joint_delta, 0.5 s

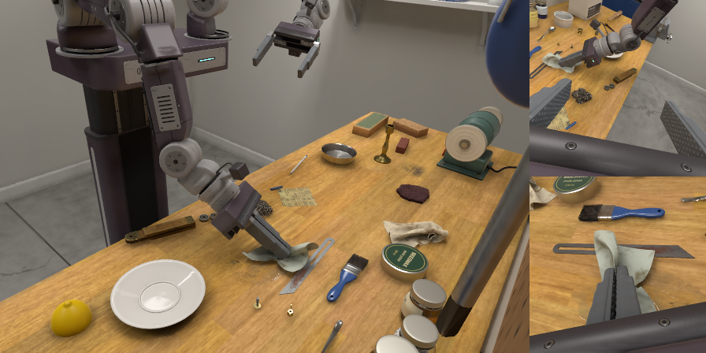R joints 9 82 80 136 38 15, 642 -165 918, 72 32 -61, 41 -91 0, 2. L joints 32 35 124 64 72 26, 382 124 1180, 21 -87 -44, -96 -27 8, 110. Torso joints 835. Camera 949 -641 1395, -53 69 -49, 77 63 6

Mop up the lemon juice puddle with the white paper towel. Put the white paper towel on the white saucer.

R484495521530508480501
